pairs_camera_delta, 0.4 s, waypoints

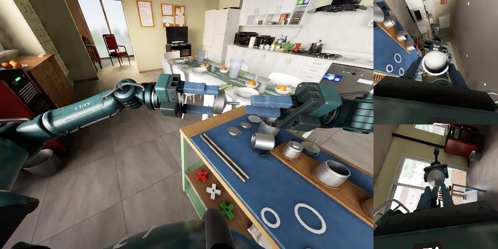R 152 -43 282, -98 -12 14, 7 44 89, 25. L 58 -55 296, 98 11 -13, -7 -47 -88, 64. Base. Head 11 39. Camera 1313, 0 -78 -62

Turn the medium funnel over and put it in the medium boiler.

R: position x=+0 y=+0 z=+0 rotation rx=+0.0 ry=-0.1 rz=-0.1 | L: position x=+0 y=+0 z=-1 grip=-10 | base forward=+5 left=+17 turn_left=-11.3
